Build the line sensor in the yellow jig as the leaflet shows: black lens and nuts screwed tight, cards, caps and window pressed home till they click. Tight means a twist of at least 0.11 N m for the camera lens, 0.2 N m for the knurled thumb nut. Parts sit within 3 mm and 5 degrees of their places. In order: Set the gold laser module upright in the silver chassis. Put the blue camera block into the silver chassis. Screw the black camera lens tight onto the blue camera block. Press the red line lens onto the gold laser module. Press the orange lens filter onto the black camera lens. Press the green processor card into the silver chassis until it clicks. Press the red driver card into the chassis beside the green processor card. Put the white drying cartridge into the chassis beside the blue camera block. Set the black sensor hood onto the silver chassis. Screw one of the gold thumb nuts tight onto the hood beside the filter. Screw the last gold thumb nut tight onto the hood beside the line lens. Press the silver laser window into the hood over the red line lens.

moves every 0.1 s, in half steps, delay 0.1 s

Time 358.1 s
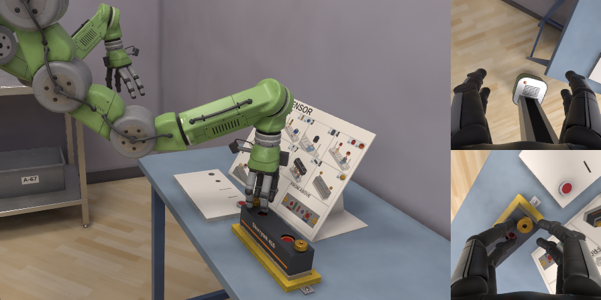C522 R530629483500600500535500594039t519473647i518528647m482527647r482473647e456585473 L421605623521598500569485430126t518574647i518426647m482426647r482574647e372578564

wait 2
R499500498
R500498496
R500498496
hold
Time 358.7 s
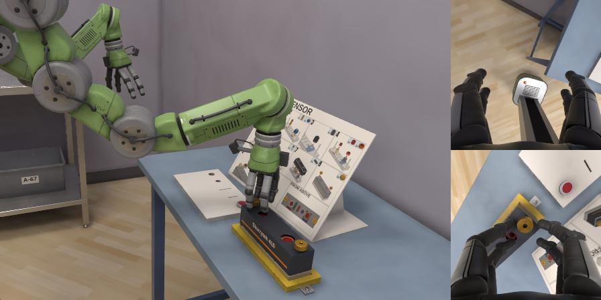C522 R531629483500600500535500594039t519473647i518528647m482527647r482473647e457585472 L421605623521598500569485430126t518574647i518426647m482426647r482574647e372578564

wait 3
Rt500505500i500495500m500495500r500506500
hold
Rt500505500i500495500m500495500r500506500
Rt500505500i500495500m500494500r500506500
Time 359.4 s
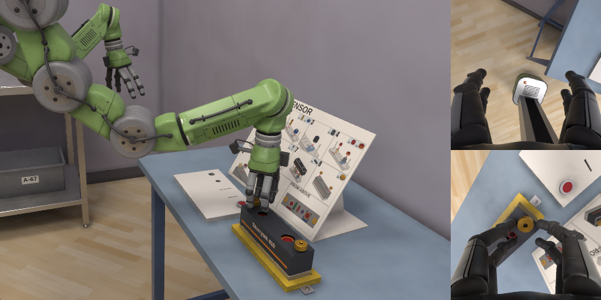C522 R531629483500600500535500594032t519477647i518524647m482523647r482477647e457585472 L421605623521598500569485430126t518574647i518426647m482426647r482574647e372578564

Rt500505500i500495500m500495500r500506500
Rt500501500i500495500m500494500r500506500
Ri500499500m500494500r500506500
Rm500494500r500506500
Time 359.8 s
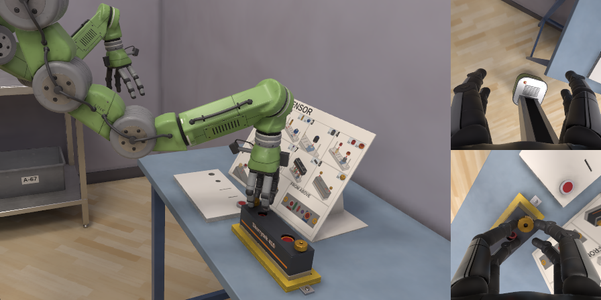C522 R531629483500600500535500594025t519480647i518520647m482517647r482484647e457585472 L421605623521598500569485430126t518574647i518426647m482426647r482574647e372578564

Rm500494500r500506500
Rm500494500r500506500
Rm500494500r500506500
Rm500494500r500505500
